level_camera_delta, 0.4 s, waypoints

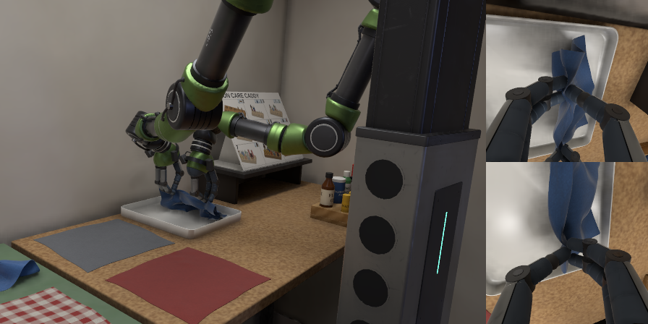R -89 352 1228, 17 96 22, 58 -28 77, 0, tips 0 -4 142, 12 9 144, -12 8 144. L -202 351 1313, 15 97 19, 58 -24 77, 0, tips 0 6 143, 12 -7 145, -12 -9 145. Base. Camera 1226, 1 19 98, 100 -6 0

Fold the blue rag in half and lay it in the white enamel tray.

R490520475510500493500t500510494i500489495m500490496 L490520475510500492500t500485492i500512495m500512495 B500499500
